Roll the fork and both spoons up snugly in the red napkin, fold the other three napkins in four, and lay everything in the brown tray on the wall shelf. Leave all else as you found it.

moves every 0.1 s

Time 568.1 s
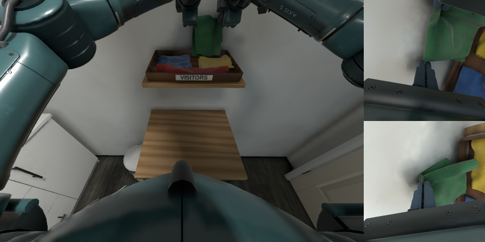C548 R537521401492546589499589454002e588522299 L509522401510546589499589454001e447513305 E500548

R500509496 L500509495
R500509493499500500500 L499509493499500500500
R500508490498500500500 L499509491497500500500e493497500
R500509489497500500500 L500509489496500500500
R501511486495500500500 L500510486496500500500
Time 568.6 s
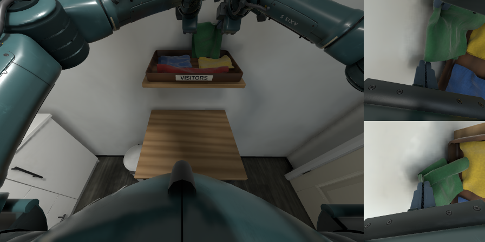C548 R537526397492548588499588452002e591524298 L509526398510548587499587452001e444513305 E500548

R500513484494500500500 L500513484494500500500
R500514483493500500500 L500515483493500500500
R500514482492500500500 L500515482492500500500
R500514483492500500500 L500514482492500500500
R500514485492500500500 L500513484492500500500
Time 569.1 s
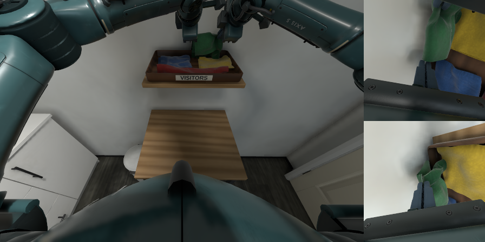C548 R537533388492558581499581442002e594525296 L509534389510558581499581441001e439514306 E500548

R500514486492500500500 L500513486493500501500
R500512486493500500500 L500513486493500501500
R500512486493500500500 L500512486493500500500
R500512486493500500500 L500512486492500500500
R500513485492500500500 L500513485492500500500
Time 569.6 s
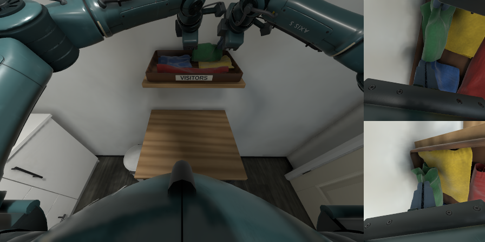C548 R537540381492568573499573432002e596526295 L508540381509568572499573431001e438515306 E500548

R500514484491500500500 L500514483491500500500
R500514483491500500500 L500514483491500500500
R500513484491500500500 L500513484491500500500
R500511487493500500500e502498498 L500511487493500500500e498499500
R500508491495500500500 L500507491495500500500
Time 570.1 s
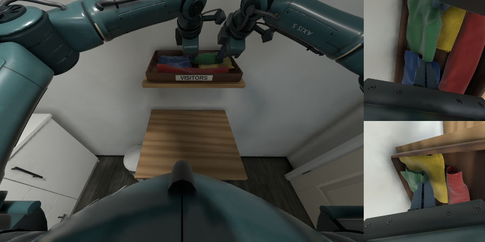C548 R537547372492578562499562421002e597526294 L508547373509578561499562421001e436517306 E500548

R500503495 L500503495
hold
R500500500
hold
R500500500499500500500 L500500500499500500500
R500502498496500500500 L500502497496500500500
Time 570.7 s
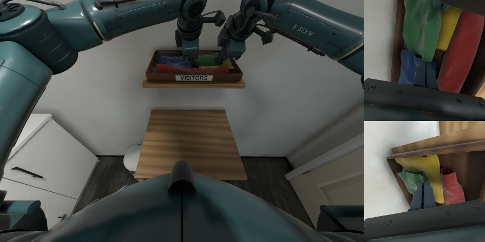C548 R537548371492580560499560420002e598526294 L508548372509580559499560420001e436517306 E500548

R500504495492500500500 L500505495492500500500
R500506493489500500500 L500506493489500500500
R500506493488500500500 L500506493488500500500
R500506494490500500500 L500505494490500500500
R500504495493500500500 L500504496493500500500
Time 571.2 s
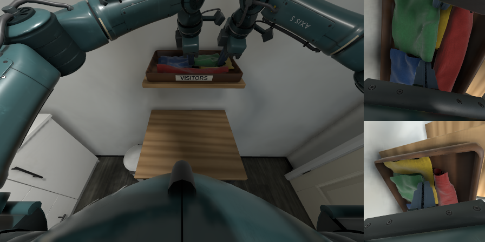C548 R537551368491589545499545411002e595525296 L508551369509589545499545411001e439518307 E500548

R500502497496500500500 L500502498
L500501499499500500500
R500500500
hold
R500500500500500500510 L500500500500500500510
